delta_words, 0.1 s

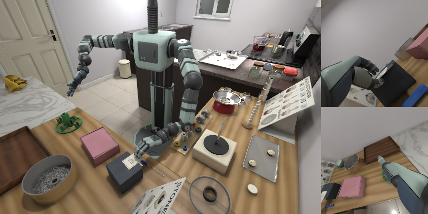R -441 409 748, 59 41 -70, -80 41 -43, 24, tips 47 87 62, 22 118 84, 4 129 86, -15 122 82. L -91 566 420, -59 64 -50, 47 77 44, 20, tips 13 -23 105, 17 -56 105, 4 -56 105, -11 -56 102. Base. Camera 651, 1 58 81, 100 -2 0

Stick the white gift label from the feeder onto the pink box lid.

R right 0 close 1t500500500i501502497m500500501r500500500 L right 0 tipaway 0 open 1t500500500i500500500m500499500r500500500 B500500500
